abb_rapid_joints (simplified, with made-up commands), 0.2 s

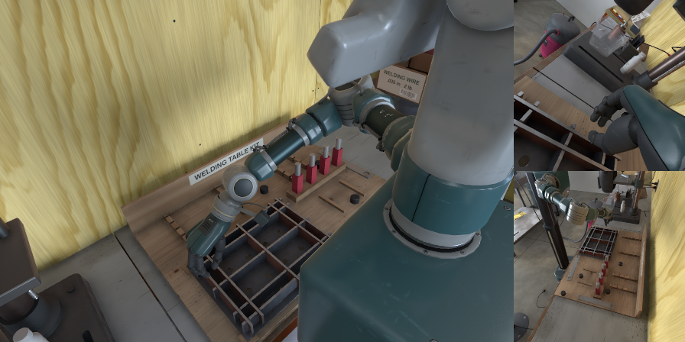R joints 86 38 -113 109 99 -26 -28, 436 36 116, 0 11 -99, 7 99 11, 12, tips 15 34 125, 24 60 125, 7 60 126, -10 40 66, -22 40 59. Torso joints 795. Base. Camera 17 239 749, 58 -53 -62, -70 -71 -6
MoveAbsJ [86.1,38.5,-113.2,108.6,98.8,-25.9,-28.1], v10, fine, tool0;
g_MoveTo 11.7;
Set_thumb [15.1,33.5,124.5];
Set_index [24.0,60.3,125.5];
Set_middle [6.6,60.2,125.6];
Set_ring [-9.9,40.1,66.1];
Set_little [-21.7,39.5,59.4];
Set_torso [795.0];
Set_base [0.0,0.0,0.0];

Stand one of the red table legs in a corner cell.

MoveAbsJ [86.0,38.8,-113.1,108.7,99.1,-25.9,-28.6], v50, fine, tool0;
g_MoveTo 11.4;
Set_thumb [15.2,33.0,124.5];
Set_index [24.0,60.4,125.5];
Set_middle [6.5,60.3,125.6];
Set_ring [-9.9,40.1,65.5];
Set_little [-21.9,39.7,58.9];
Set_base [-1.0,-11.9,0.0];
